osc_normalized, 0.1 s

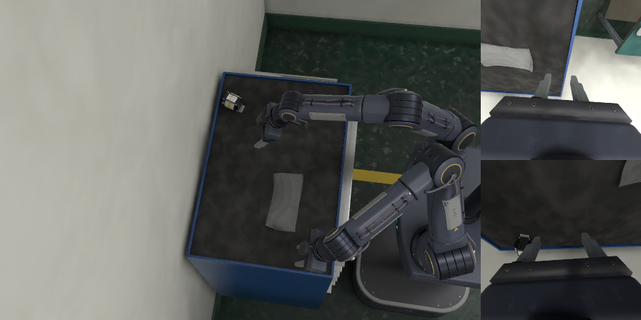R 660 -133 82, 47 2 -88, -6 100 -1, 82. L 480 262 130, 44 0 -90, 0 100 0, 39. Camera 471 589 1667, 14 -36 -92, -98 -16 -8

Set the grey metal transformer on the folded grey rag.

[0.088, -0.126, 0.008, -0.002, -0.026, -0.125, -0.49, -0.004, 0.004, -0.005, 0.000, 0.000, 0.000, 0.30]
